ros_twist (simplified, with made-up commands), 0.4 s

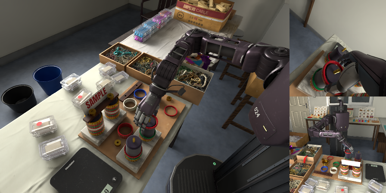R 466 -52 153, 0 0 -100, 53 85 0, 68, tips 16 2 105, 18 87 105, 4 77 105, -11 85 102, -23 85 88. Base. Camera 497 326 693, -1 -68 -73, -99 -7 8

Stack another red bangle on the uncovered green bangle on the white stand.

twist: {linear: {x: -0.001, y: -0.001, z: -0.072}, angular: {x: 0.13, y: 0.18, z: 0.00}}
gripper: {position: 0.053}
thumb: {thumb_x: 0.000, thumb_y: 0.000, thumb_z: 0.000}
index: {index_x: 0.000, index_y: 0.000, index_z: 0.000}
middle: {middle_x: 0.000, middle_y: 0.000, middle_z: 0.000}
ring: {ring_x: 0.000, ring_y: 0.000, ring_z: 0.000}
little: {little_x: 0.000, little_y: 0.000, little_z: 0.000}
cmd_vel: {linear: {x: 0.000, y: 0.000}, angular: {z: 0.000}}
